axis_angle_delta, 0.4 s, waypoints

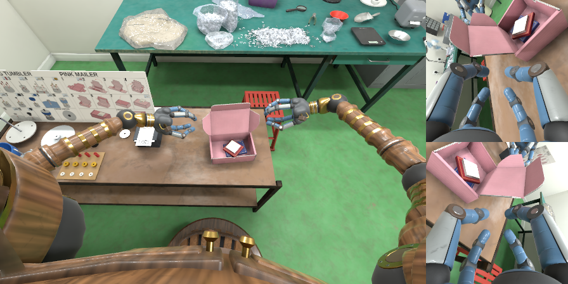R 724 -183 139, -1 90 -44, 97 12 22, 50, tips 0 -35 179, 35 0 179, 0 35 179, -35 0 179. L 631 197 138, 40 -81 -44, -92 -33 -22, 50, tips 0 35 179, 35 0 179, 0 -35 179, -35 0 179. Base. Camera 104 10 856, 51 7 -85, 14 -99 0

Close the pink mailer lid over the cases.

right position: -0.1 -0.3 0.1; rotation: 0.31 0.01 0.95 0.7; gripper: 5.0; thumb: 0.0 0.0 0.0; index: 0.0 0.0 0.0; middle: 0.0 0.0 0.0; ring: 0.0 0.0 0.0
left position: 0.1 -0.2 0.1; rotation: -0.14 -0.24 -0.96 0.2; gripper: 5.0; index: 0.0 0.0 0.0; middle: 0.0 0.0 0.0; ring: 0.0 0.0 0.0
base: -0.1 0.0 0.1
